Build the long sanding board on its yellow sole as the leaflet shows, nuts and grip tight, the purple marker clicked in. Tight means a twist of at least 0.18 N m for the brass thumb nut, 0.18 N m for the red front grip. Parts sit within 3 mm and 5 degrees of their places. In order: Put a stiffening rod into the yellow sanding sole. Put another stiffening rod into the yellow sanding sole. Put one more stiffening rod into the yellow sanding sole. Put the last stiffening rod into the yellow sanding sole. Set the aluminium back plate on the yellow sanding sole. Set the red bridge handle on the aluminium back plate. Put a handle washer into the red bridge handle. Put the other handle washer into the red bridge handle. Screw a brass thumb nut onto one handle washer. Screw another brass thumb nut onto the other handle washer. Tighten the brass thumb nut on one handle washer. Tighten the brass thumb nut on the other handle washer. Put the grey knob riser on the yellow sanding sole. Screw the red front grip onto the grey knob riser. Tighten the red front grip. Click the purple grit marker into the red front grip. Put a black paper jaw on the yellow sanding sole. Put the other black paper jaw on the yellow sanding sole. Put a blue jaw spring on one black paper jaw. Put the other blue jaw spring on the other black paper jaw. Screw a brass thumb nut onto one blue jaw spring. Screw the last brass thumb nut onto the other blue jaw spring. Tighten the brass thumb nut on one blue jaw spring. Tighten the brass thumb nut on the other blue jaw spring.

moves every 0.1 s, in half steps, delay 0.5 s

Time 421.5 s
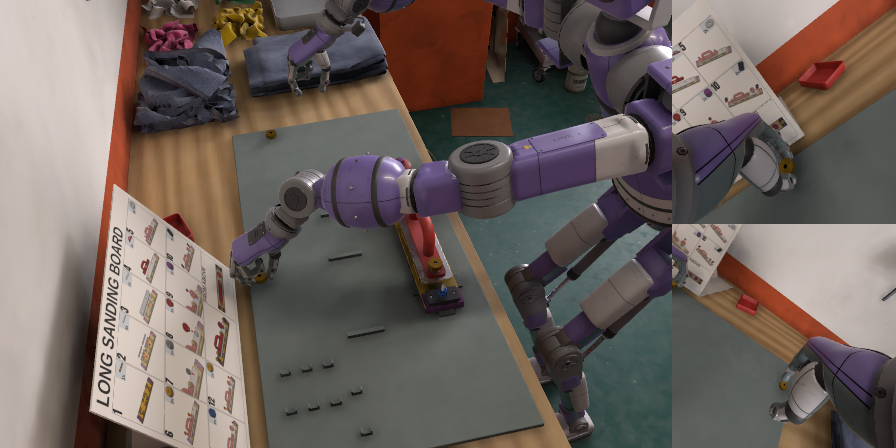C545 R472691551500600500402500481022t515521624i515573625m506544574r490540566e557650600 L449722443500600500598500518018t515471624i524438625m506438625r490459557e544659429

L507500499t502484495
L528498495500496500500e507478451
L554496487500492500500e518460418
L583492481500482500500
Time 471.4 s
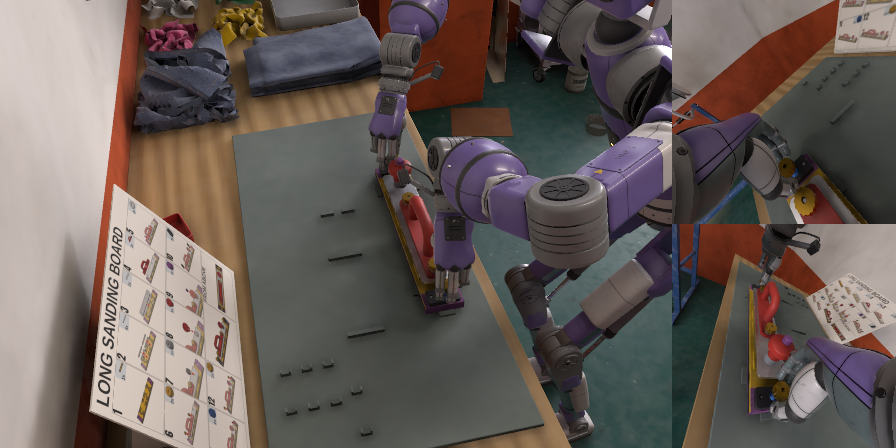C545 R516716517500600500463500407032t515523624i524570625m506571625r490540566e557639599 L532715427500600500503500600033t515478624i524429626m506429625r490460566e562643389

Rt500503501i500495500m500497500 Lt500497500i500506500m500505500
R500500500500502500500t500503500i500494500m500500499 L500500500500502500500t500497500i500504500m500505500
R501500503500508500500t500501500i500498500m500497499e505510504 L500500500500506500500t499500500m500501500e502500501
R501502503500514500500t500508497i499495498m499493497r500500499e508514506 L500500500500514500500t501492498i499506498m500504498r500500499e503490497
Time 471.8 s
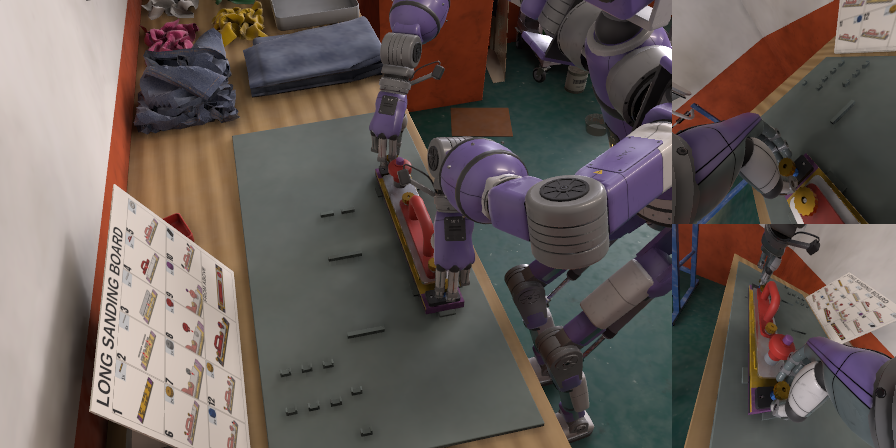C545 R516716517500600500463500407025t515526624i524566625m506566626r490540566e558641600 L532715427500600500503500600025t515474624i524434626m506433625r490460566e562643389

R501502503500532500500t501514496i498493497m499490497r500500497 L499500502500532500500t501483495i498509496m499507496r500500497
R502502501501554498500t501516495i498491496m499489496 L499500502500554500500t502478493i498511495m499509495
R502500501501568498500t502517495i498490497m500488496r500500497 L500498500500568500500t501484495i498509497m500507497r500500497
R499502502502580501500t502518494i498489496m500487495r500500497 L500498500500578500500t501486496i498508498m500506498r500500497
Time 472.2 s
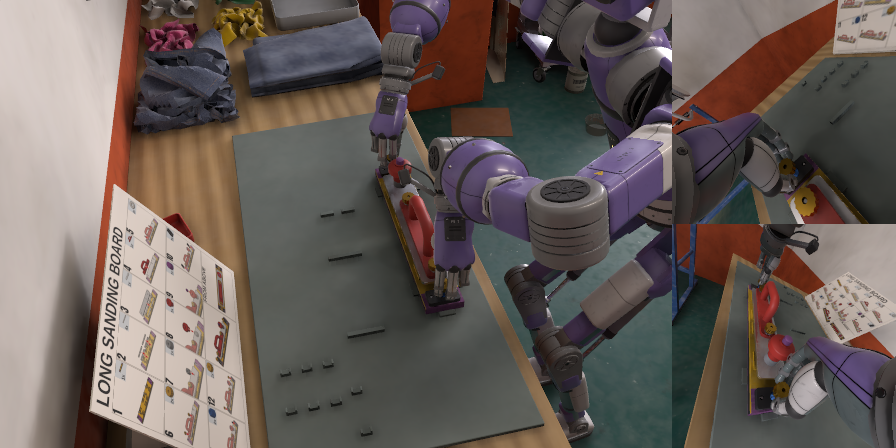C545 R516716517500600500462500408021t515528625i524562626m507565626r490540566e558642600 L532715427500600500504500600020t515473624i524438626m506437626r490460566e562643389

R500502500501590503500 L502498501500588500500t501484496i498509498e558478454
R500500500499598502500r500500497 L502500501502596501500t501482495i498511497m500508497r500500497
R500500500500604500500r500501497 L502500501502604501500t500481494i498512496r500499497e601504432
R500502500500604500500 L502500501502604501500e613526435
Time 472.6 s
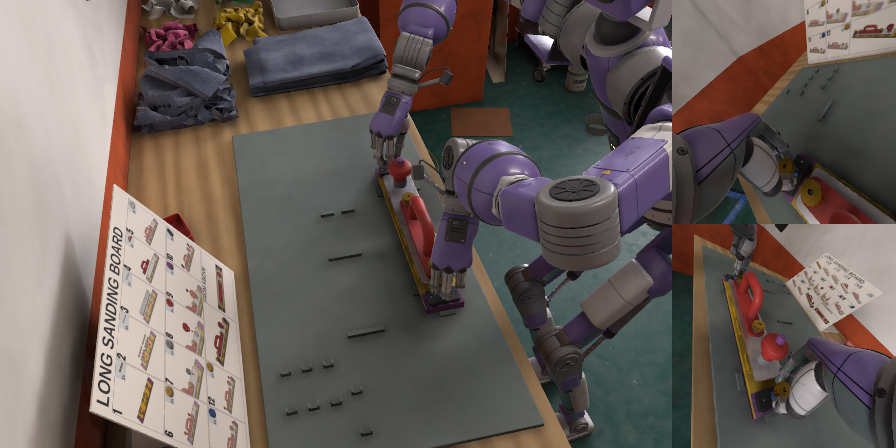C545 R516716517501600500438501422018t515530624i524562625m506564626r490540563e560644601 L532716427500600500533500595017t516471624i524439625m506439624r490460563e564642387

R500502500502604501500 L502500501500604500500r500499498
R500500500502602501500i498490497r500501498 L502500501500600500500
R500500500503596499500e442520416 L503500499503594499500r500499498
R501500498501586498500e453498424 L503500499503586499500
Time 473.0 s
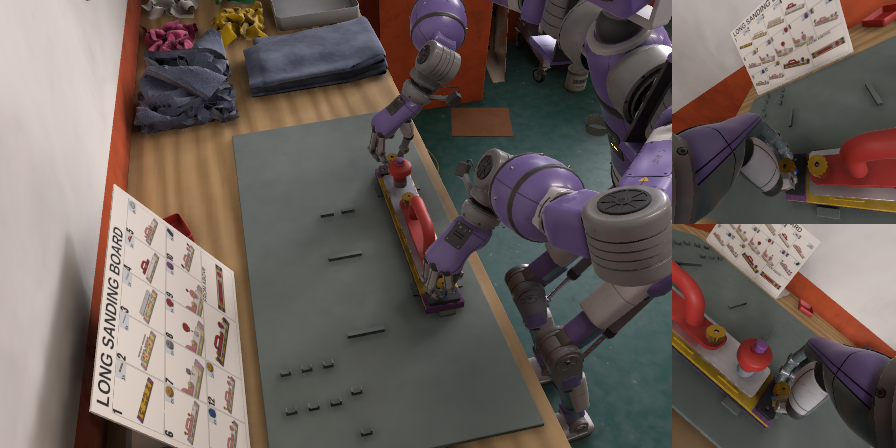C545 R516716517500600499403500477017t515531624i524562625m506563626r490540560e554647597 L532716427500600500584500554017t516471624i524439626m506439625r490460560e576638377

R503500499503574499500e462474434 L503500499503576499500
R502500501502566501500r500501499e471464443 L503500499503566499500e502486501
R500500500500562500500e479464451 L501500498503560499500e495502498
R500500500500548500500e486472463 L501500498502546501500
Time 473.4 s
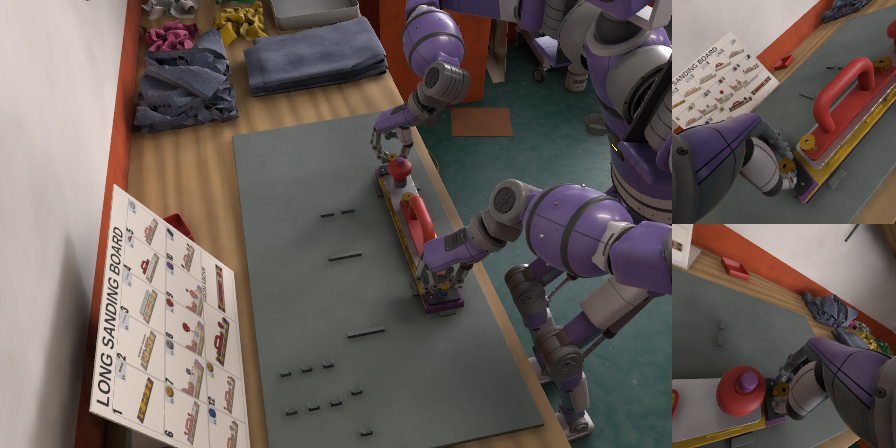C545 R516716517500600499413500549017t515530624i524562625m506563626r490542557e538651581 L532716427500600499599499484017t516471624i524439626m506438625r490459557e597641367

R501500498501522498500
Rt502515496i499492498m500490496 L500500500501504498500
Rt502513496i499493498m500491496
Rt502515495i499492497 Lt500485495i498510496m499508496r499499500
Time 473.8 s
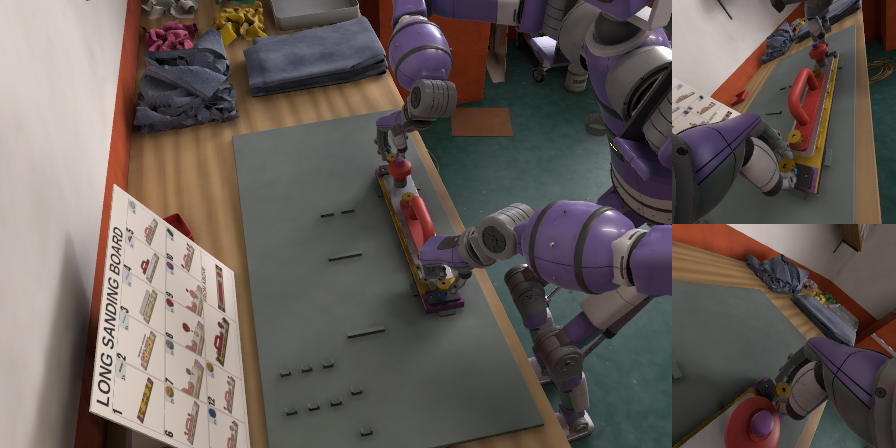C545 R515716517499600500450500586017t515530624i524562625m506562625r490543556e530647567 L532715427500600499576500435017t515470624i524439626m506438625r490458556e601638366

Rt502517495i498491497m499490496 Lt500489497i499508497m499506497
Rt501508498i499496499m499495498 Lt500495499i499504499m500503499r500499500
R501500498500498500500t500499500i500500501m500499500e499488497 L501500498500498500500t500499500i500500501m501500500r501501500e503510497
R500500500500494500500i500501500m501501500e500484496 L501500498500494500500t500501500i500499500m501499500e507514494
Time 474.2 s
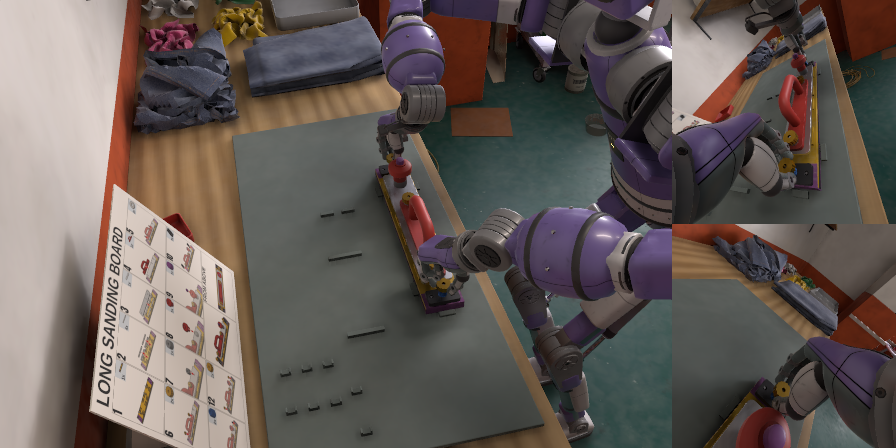C545 R515716517500600500464500593017t515530624i524562625m507563626r490543555e529644562 L532716427500600500566500425017t515471624i524439626m506438625r490458556e601639366

R500500500500488500500t500498500i500502500m501501500e501480498 L501500498500488500500t500501500i500498500m500498500e507512494
R500502500500470500500t500498500i500502499m500502499 L502502501500472500500t500502500m500498500
R500500500500450500500t500497500i500503500m500503500 L502502501500450500500t500503500i499497500m500497500
R502500501500436500500t500494500i500507499m500507499r500498504 L502500501500436500500t500506500i499491499m500493500r500501504
R502500501498426499500t500496500i499506500m500506500r500497506 L500500500500426500500t500504500i499491499m500493500r500501505e504542500
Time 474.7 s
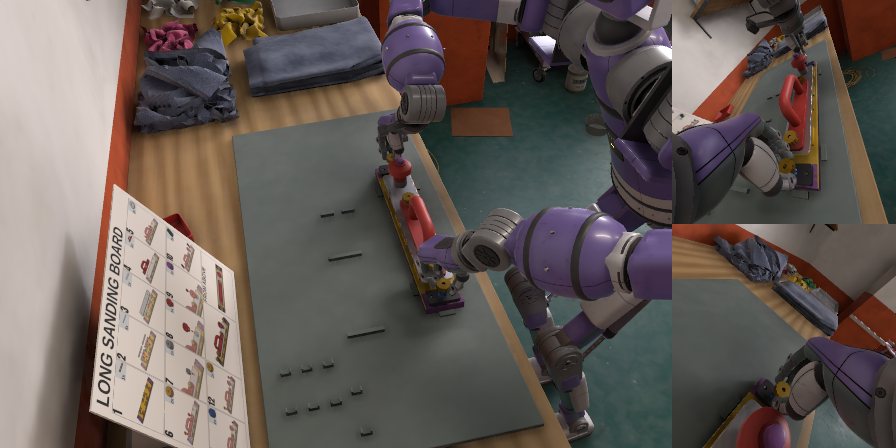C545 R516716517500600500463500593019t515529624i524563626m506563626r490543555e529643562 L532715427500600500566500425019t515472624i524438626m506438625r490457556e601640366

R500500500497418501500m500503500r500498508 L498500499500416500500t500502500i500495499m500495500r500501508
R500500500499410502500 L496498498500406500500m500499500
R502500501500402500500r500500504 L495496502499402502500i501502500m500501500r500500505
R502500501498398499500r500500503e581526607 L497500501499396502500e404514537
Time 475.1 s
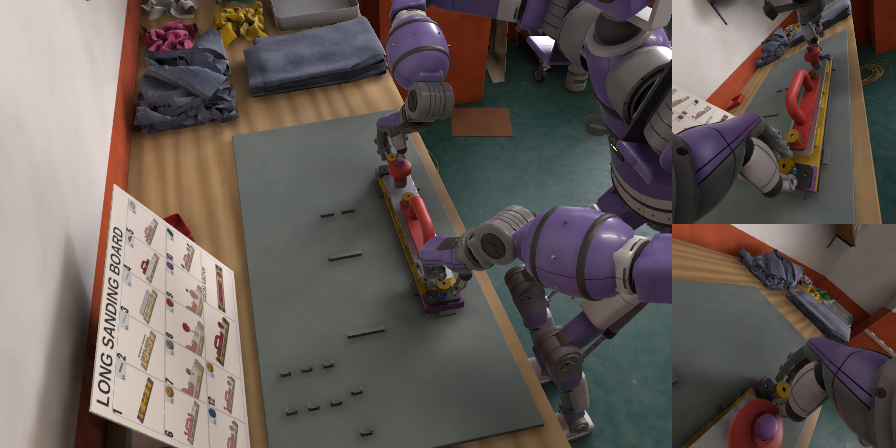C545 R516716517500600500445500583024t515527624i525565625m507566625r490543555e530640564 L533716427500600500580500440024t515474624i524435626m506434625r490458556e603642365

R499500502498394499500e594538607 L499500502500392500500
R498500504499396502500 L499500502498396499500
R498500504497402501500 L500502500496402498500e406518561
R499500502498410499500 L502502501499410497500e420494560
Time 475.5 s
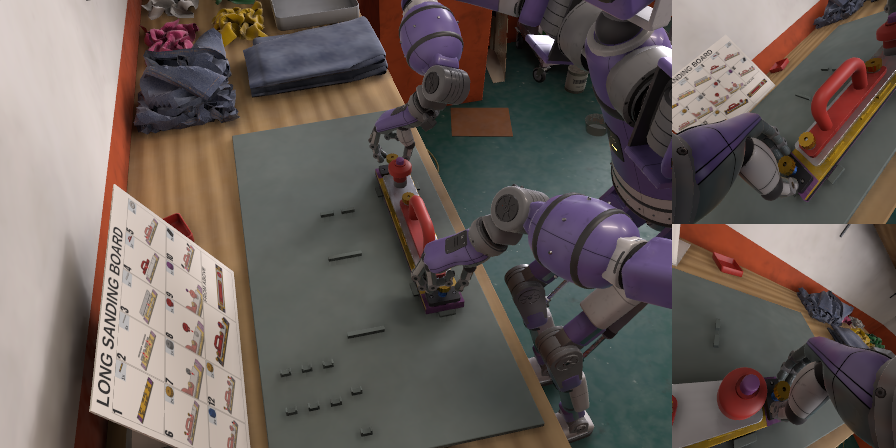C545 R516716517500600500408500538033t515523624i524571625m507571625r490540563e536638576 L532716427501600500600499496034t515477624i523428625m507428625r490460563e600648366

R497498501498420499500 L501500503499418497500e431470554
R497498501498432499500 L500498500497430497500e445460548
R497500501498436499500e497490497 L500500500497436497500e457462542
R496498500498450499500 L500500500498450499500e470466532
